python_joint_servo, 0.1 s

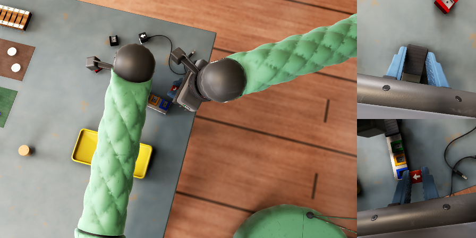R joints 42 30 -68 112 -153 78 -131, 705 22 900, 48 21 -86, 39 -92 -1, 19. L joints 42 27 -57 94 -148 93 73, 813 111 859, 27 11 -96, 39 -92 0, 34. Torso joints 829. Camera 462 222 1762, 20 -17 -96, -66 -75 0
right.servo_j([0.734, 0.519, -1.186, 1.959, -2.674, 1.358, -2.291])
right.gripper.move(0.019)
left.servo_j([0.731, 0.471, -0.990, 1.646, -2.586, 1.617, 1.279])
left.gripper.move(0.034)
torso.move(0.829)

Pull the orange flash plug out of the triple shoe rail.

right.gripper.move(0.000)
left.servo_j([0.730, 0.471, -0.990, 1.645, -2.584, 1.617, 1.279])
left.gripper.move(0.054)
